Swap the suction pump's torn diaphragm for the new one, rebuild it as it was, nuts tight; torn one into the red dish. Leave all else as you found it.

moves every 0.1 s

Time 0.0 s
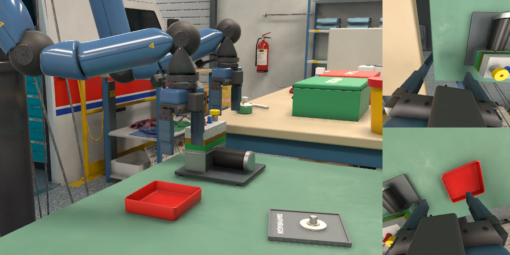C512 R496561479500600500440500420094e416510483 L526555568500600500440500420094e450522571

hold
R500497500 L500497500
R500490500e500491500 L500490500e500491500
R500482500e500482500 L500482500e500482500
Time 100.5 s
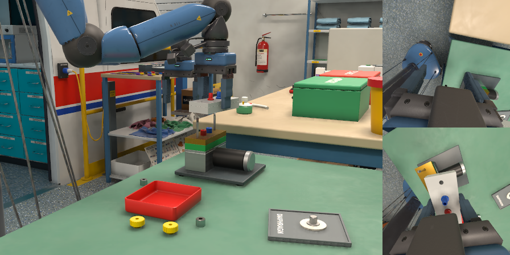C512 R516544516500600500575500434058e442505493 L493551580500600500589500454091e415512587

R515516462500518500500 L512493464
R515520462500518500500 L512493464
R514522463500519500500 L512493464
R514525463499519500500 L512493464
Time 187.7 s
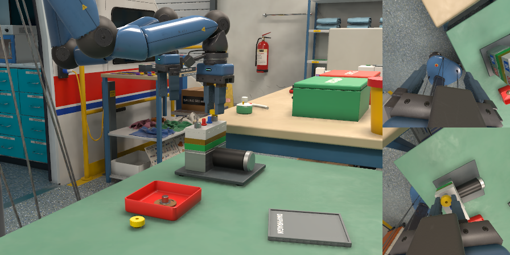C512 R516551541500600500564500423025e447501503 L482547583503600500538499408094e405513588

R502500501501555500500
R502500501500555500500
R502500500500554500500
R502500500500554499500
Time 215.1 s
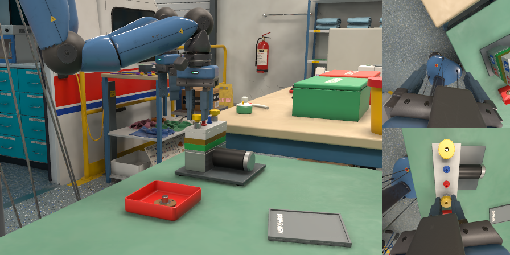C512 R504551518500600500592500462025e431509490 L483547583503600500538499408094e405513588

R501499500500554500500
R501499500500554499500
R501499500500554499500
R501499500500554500500
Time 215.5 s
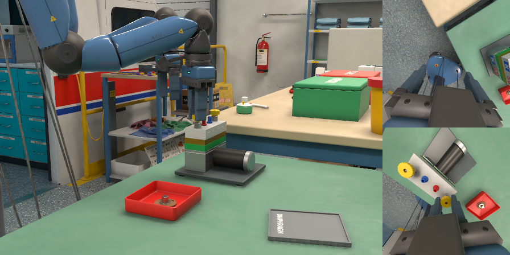C512 R504551518500600500534500406025e431509490 L483547583503600500538499408094e405513588

R501499500500555499500
R501499500500555499500
R501499500500554500500
R501499500500554500500
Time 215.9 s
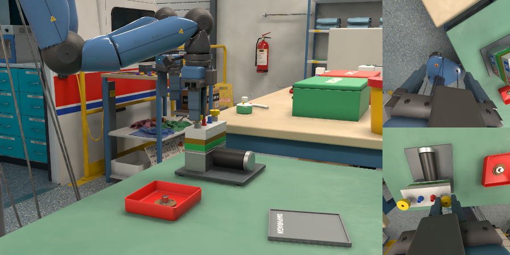C512 R504552519500600500454500411025e431509490 L483547583503600500538499408094e405513588

R501499500500554500500
R501499500500555500500
R501499499500555500500
R501499499500554500500
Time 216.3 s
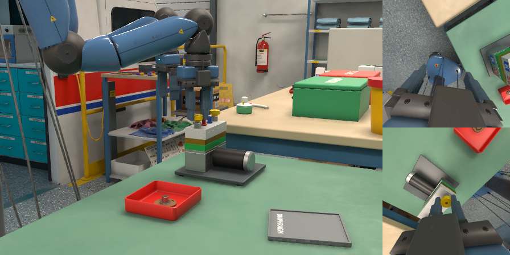C512 R504552519500600501403500475025e431509490 L483547583503600500538499408094e405513588

R501499499500554500500
R501499499500554500500
R501499499500555500500
R500499499500554500500
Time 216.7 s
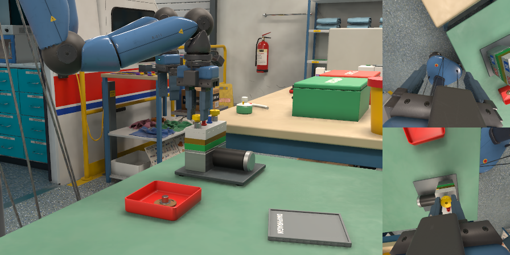C512 R504552519500600501416500555025e431509490 L483547583503600500538499408094e405513588

R500499499500551500511
R500499499500533500500
R500499500500514500500
hold
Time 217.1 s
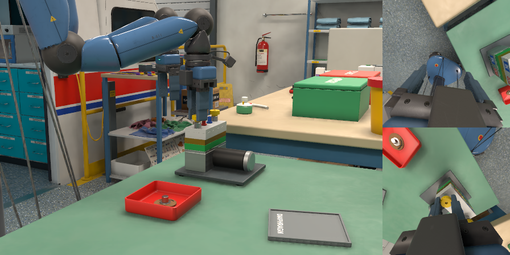C512 R504552519501600500445500584031e431509490 L483547583503600500538499408094e405513588

hold
hold
hold
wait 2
R500500499499477500500
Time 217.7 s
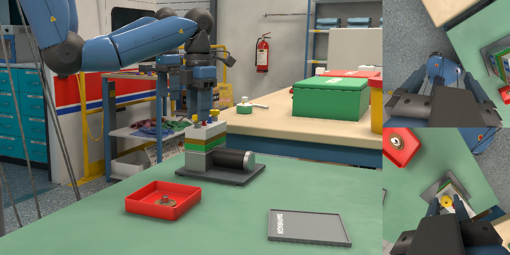C512 R504551519500600500441500581036e431509490 L483547583503600500538499408094e405513588

R500500499499454500500
R500500500500446500500
R500500500500446500500
R499500500500446500500
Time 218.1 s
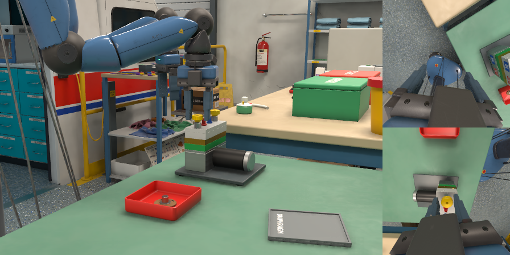C512 R505552518500600500401500513036e431509490 L483547583503600500538499408094e405513588

R499499500500446500500
R500499500500446500500
R500500500500446500500
R500500500500446500500
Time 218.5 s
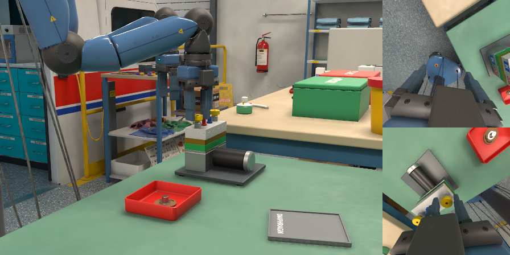C512 R504551518500600500424501435036e431509490 L483547583503600500538499408094e405513588

R500500500500446500500
R500500500500446500500
R500500500500445500500
R500499500500446500500
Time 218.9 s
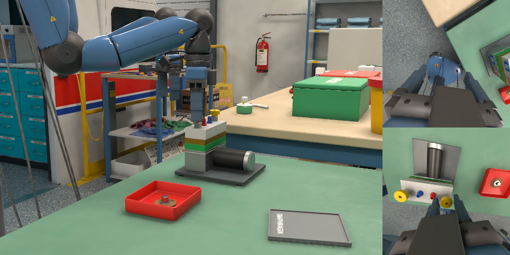C512 R504552518500600501497501400036e431509490 L483547583503600500538499408094e405513588

R500499500499446500500
R500500500499446500500
R499500500500446500500
R500499500500445500500
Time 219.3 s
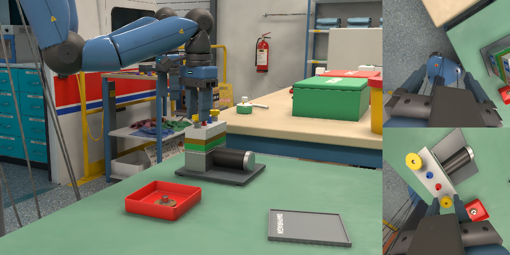C512 R504552518500600500572500430036e431509490 L483547583503600500538499408094e405513588

R500500500500446500500
R500500500500446500500
R500500500500446500500
R500499500500446500500
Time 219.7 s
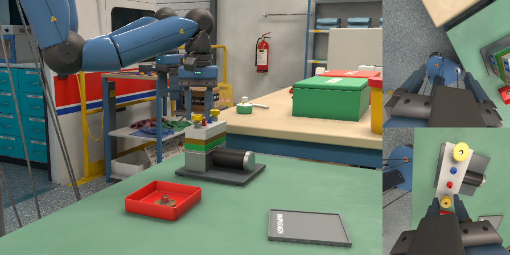C512 R504552518500600500600500505036e431509490 L483547583503600500538499408094e405513588

R500499500500446500500
R500500500500446500500
R499500500500446500500
R499500500500446500500
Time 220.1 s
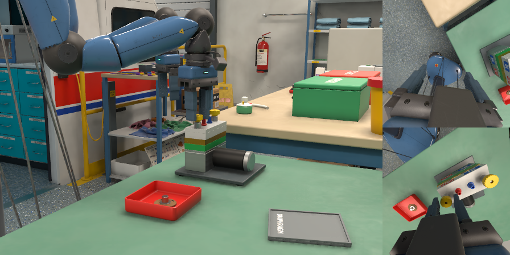C512 R504552519500600500563500578036e431509490 L483547583503600500538499408094e405513588

R500500500500446500500
R500500500500446500500
R500499500500449500480
R500499500500467500500
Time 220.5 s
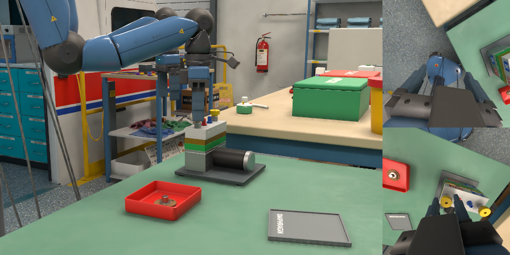C512 R504551519500600500492500600036e431509491 L483547583503600500538499408094e405513588

R500500500501486500500
hold
hold
R500500500500500500500
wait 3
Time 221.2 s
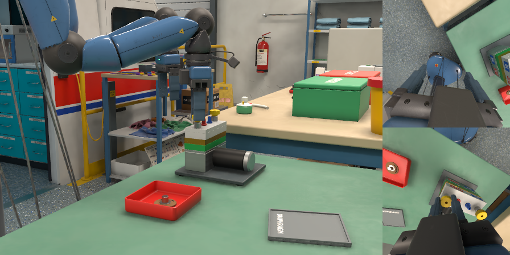C512 R504551519500600500485500599025e432509490 L483547583503600500538499408094e405513588

R500500500500523500500
R500500500500546500500
R500500500500554500500
R500500500500554500500
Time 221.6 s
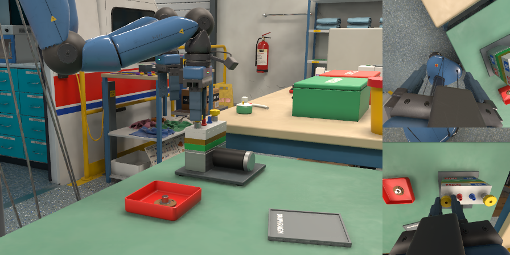C512 R504551518500600500539500592025e431509490 L483547583503600500538499408094e405513588

R500500500500554500500
R500500500500554500500
R500500500500555500500
R500500501500555500500
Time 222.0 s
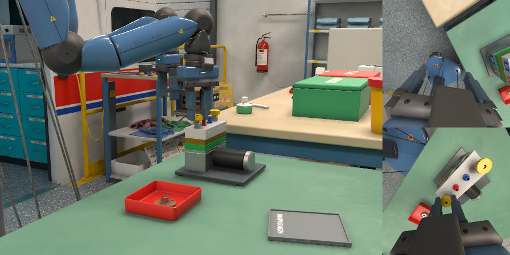C512 R504552518500600500594500533025e431509490 L483547583503600500538499408094e405513588

R500500501500554500500
R500500501500554500500
R501500501500554500500
R501500501500554500500
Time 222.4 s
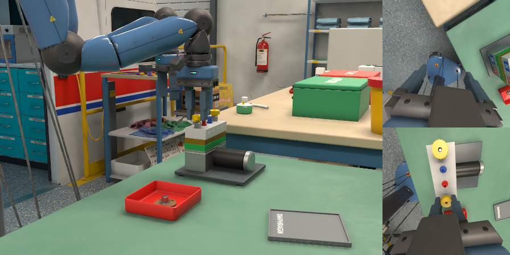C512 R504552518500600500588500452025e431509490 L482547583503600500538499408094e405513588

R501500501500554500500
R501500501500555500500
R501500500501554500500
R501500500501554500500
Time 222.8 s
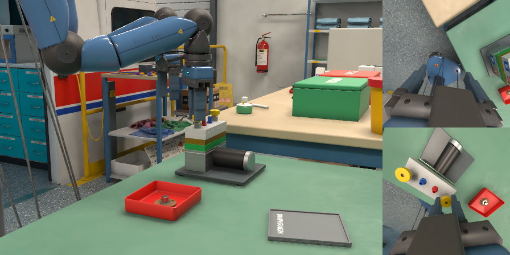C512 R504552518500600500524500403025e431509490 L482547583503600500538499408094e405513588

R501500500500555500500
R502500500500554500500
R502500500501554500500
R502500500500555500500
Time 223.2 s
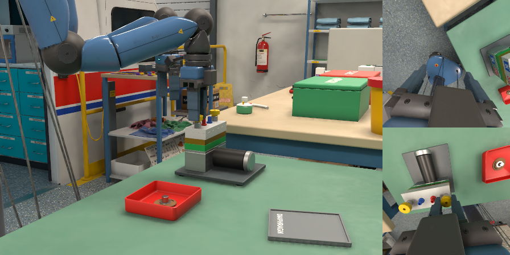C512 R504552519500600500445500417025e431509490 L482547583503600500538499408094e405513588

R501500500500555500500
R501500499500554500500
R501500499500554500500
R501500499500554500500
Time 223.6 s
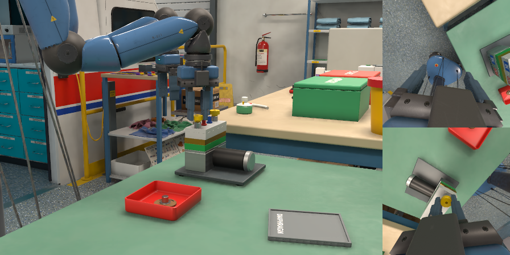C512 R504552519500600500401500485025e431509490 L483547583503600500538499408094e405513588

R501500499500554500500
R501500499500555500500
R500500499500555500500
R500500499500551500511
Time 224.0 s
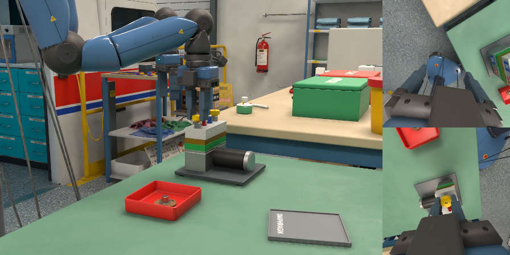C512 R504552519500600500422500563025e431509490 L483547583503600500538499408094e405513588

R500500499500533500500
R500500499500513500500
R500500499500503500500
hold
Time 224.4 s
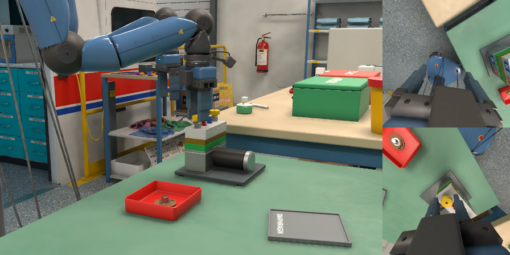C512 R504552518500600500445500584036e431509490 L483547583503600500538499408094e405513588

R500500500500500500500
hold
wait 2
R500499500500477500500
R500499500500454500500
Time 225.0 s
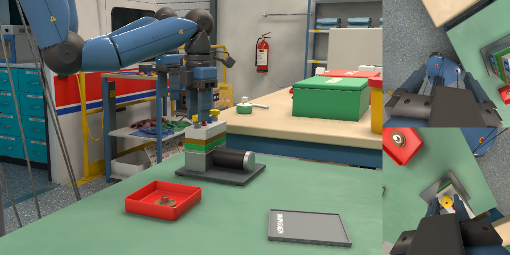C512 R504552518500600500434500575036e431509490 L483547583503600500538499408094e405513588

R500500500500446500500
R499500500500446500500
R499500500500446500500
R500500500500446500500
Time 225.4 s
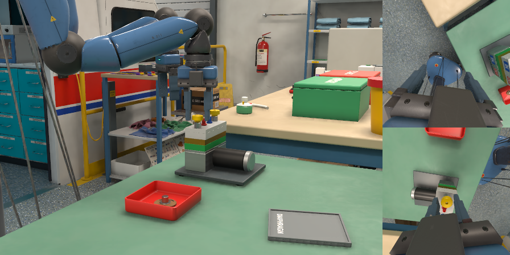C512 R504552518500600500400500502036e431509490 L483547583503600500538499408094e405513588

R500500500500446500500
R500499500500445500500
R500499500500445500500
R500500500500446500500
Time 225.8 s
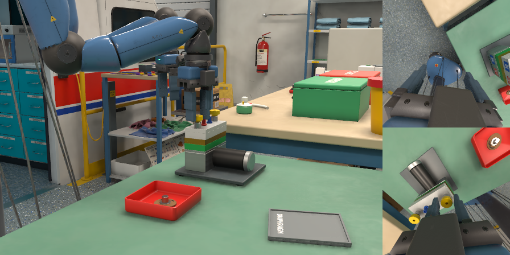C512 R504552518500600500431500427036e431509490 L483547583503600500538499408094e405513588

R500500500500446500500
R500500500500446500500
R500499500500446500500
R500499500500446500500
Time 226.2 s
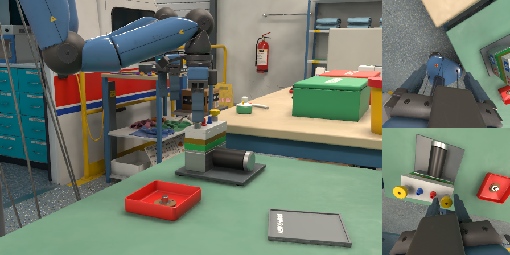C512 R504552518500600500507500400036e431509490 L483547583503600500538499408094e405513588

R500500500500446500500
R499500500500446500500
R499500500500446499500
R500500500500446499500
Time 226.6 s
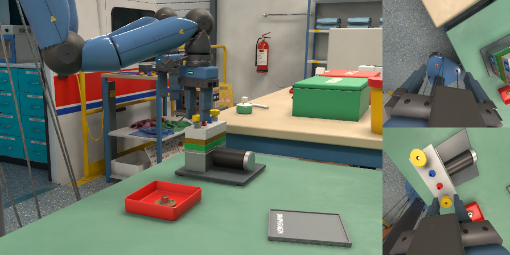C512 R504552518500600500578500438036e431509490 L483547583503600500538499408094e405513588

R500500500500446500500
R500499500499446500500
R500499500500446500500
R500500500500446500500
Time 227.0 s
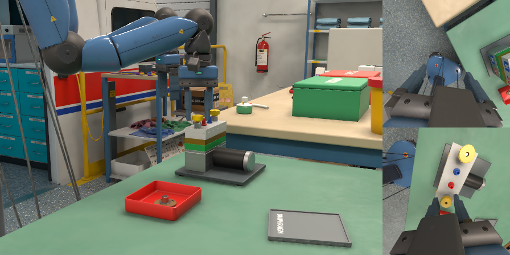C512 R504552519500600500599500516036e431509490 L483547583503600500538499408094e405513588

R500500500500445500500
R500500500500445500500
R500500500500446499500
R500500500500446499500
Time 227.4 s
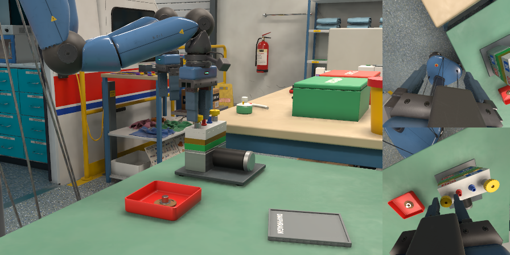C512 R505552518500600500554500584036e431509490 L483547583503600500538499408094e405513588

R499499500500446500500
R499499500500450500480
R500500500500467500500
R500500500500486500500
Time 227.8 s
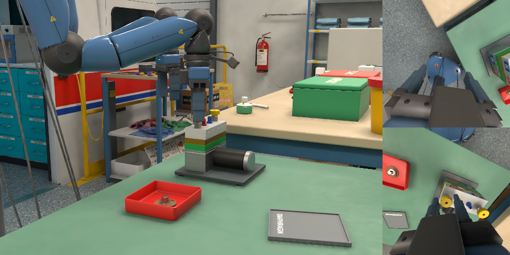C512 R504552519500600500488500599036e431509490 L483547583503600500538499408094e405513588

hold
hold
R500500500500500500500
hold
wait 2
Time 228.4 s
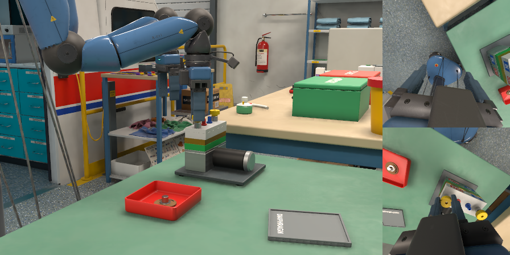C512 R504552519500600500485500599025e431509490 L483547583503600500538499408094e405513588

R500500500500523500500
R500500500500546500500
R500500500500553500500
R500500500500554500500
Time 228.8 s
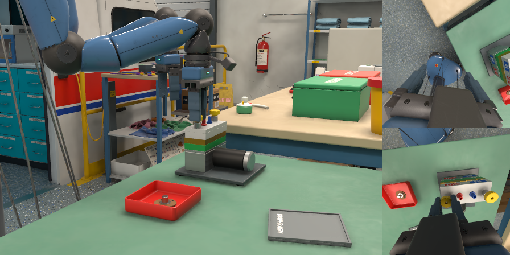C512 R504552518500600500548500588025e431509490 L483547583503600500538499408094e405513588

R500500500500555500500
R500500500500555500500
R500500500500554500500
R500500500500554500500
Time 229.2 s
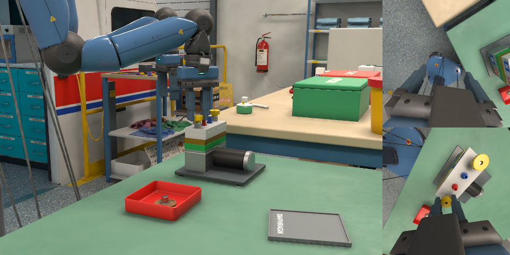C512 R504552518500600500597500523025e431509490 L483547583503600500538499408094e405513588

R500500500500554500500
R500500500500555500500
R501500500500555500500
R501500500500554500500
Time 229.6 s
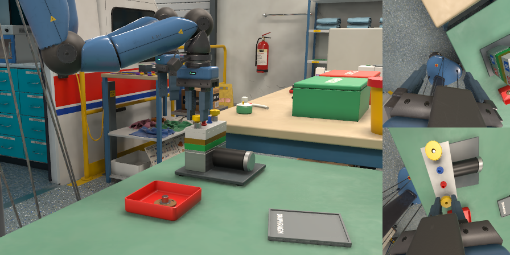C512 R504552518500600500582500443025e431509490 L482547583503600500538499408094e405513588

R501500500500554500500
R501500500500554500500
R501500500500554500500
R501500500500555500500
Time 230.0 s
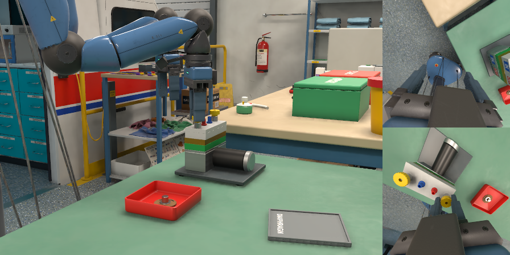C512 R504552518500600500514500401025e431509490 L482547583503600500538499408094e405513588

R501500500500555500500
R501500500501554500500
R501500500500554500500
R501500500500554500500
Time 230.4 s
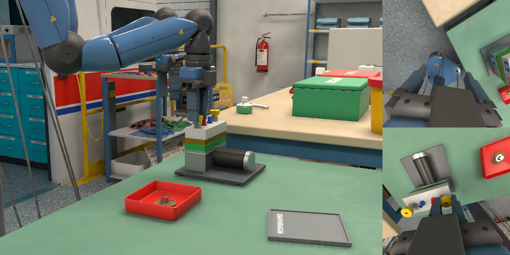C512 R504552519500600500436500423025e431509490 L482547583503600500538499408094e405513588

R501500500500554499500
R501500500500555499500
R501500499500555500500
R501500499500554500500
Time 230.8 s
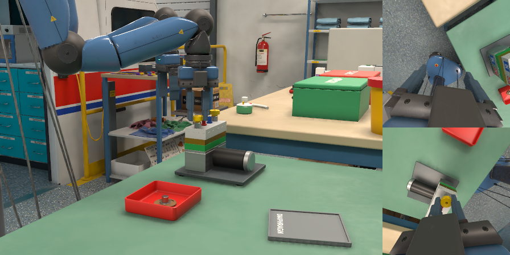C512 R504552519500600500400500495025e431509490 L482547583503600500538499408094e405513588

R501500499500554500500
R501500499500554500500
R500500499500554500500
R500500500500551500510
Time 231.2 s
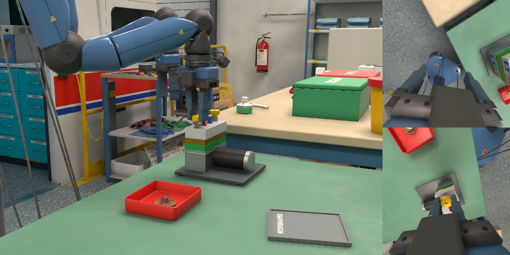C512 R504552519500600500429500570025e431509490 L483547583503600500538499408094e405513588

R500500500500533500500
R500500500500514500500
hold
hold
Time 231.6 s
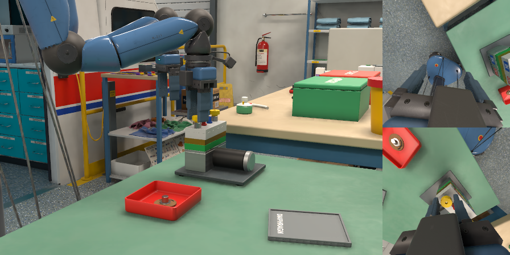C512 R504552519500600500445500584035e431509490 L483547583503600500538499408094e405513588

hold
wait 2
R500499500500477500500
R500499500500454500500
R500500500500446500500
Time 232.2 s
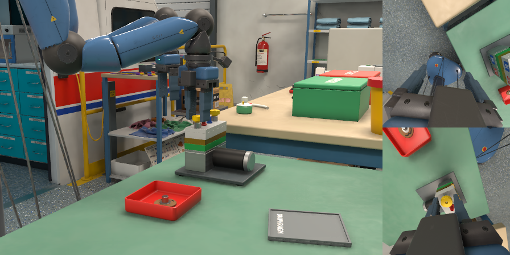C512 R504552519500600500420500560035e431509490 L483547583503600500538499408094e405513588

R500500500500446500500
R500500500500446500500
R500499500500446500500
R500499500500446500500
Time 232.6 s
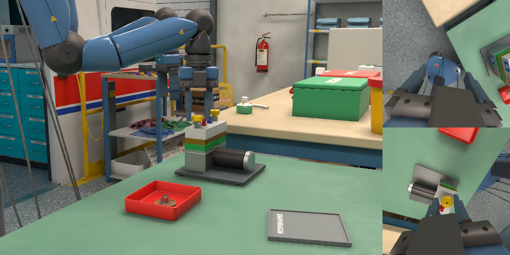C512 R504552519500600500402500482035e431509490 L483547583503600500538499408094e405513588

R500500500500446500500
R499500500500446500500
R499500500500446500500
R500500500500446500500
